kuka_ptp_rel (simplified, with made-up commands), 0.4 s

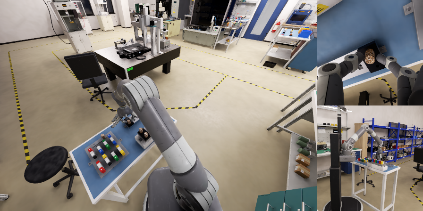R joints -35 43 -5 88 -11 58 -87, 583 322 81, 0 0 -100, -17 99 0, 29, tips 0 -27 176, 30 125 157, 0 25 178, -30 122 159. Torso joints 797. Base. Camera 20 145 811, 69 -10 -72, -14 -99 0

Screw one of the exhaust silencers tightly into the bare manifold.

PTP_REL {A1 7.43, A2 -0.20, A3 10.62, A4 0.37, A5 -9.63, A6 -0.30, A7 -40.15}
SET_torso({t1 -0.8})
